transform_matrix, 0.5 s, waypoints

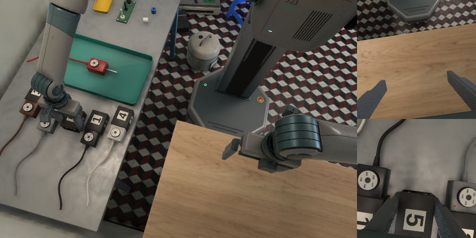R 583 -698 824, 17 0 -99, 0 -100 0, 65. L 599 -63 1073, 0 0 -100, 0 100 0, 128. Camera 782 -270 1737, -35 -3 -93, -26 96 7
right matrix: 0.985 -0.002 0.172 0.583 -0.002 -1.000 0.002 -0.698 0.172 -0.002 -0.985 0.824; gripper: 0.065
left matrix: -1.000 -0.001 -0.002 0.599 -0.001 1.000 0.002 -0.063 0.002 0.002 -1.000 1.073; gripper: 0.128

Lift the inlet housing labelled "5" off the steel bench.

right matrix: 0.982 -0.071 0.172 0.579 -0.071 -0.997 -0.009 -0.690 0.172 -0.003 -0.985 0.904; gripper: 0.055
left matrix: -1.000 -0.018 -0.014 0.598 -0.018 1.000 -0.013 -0.069 0.014 -0.013 -1.000 1.071
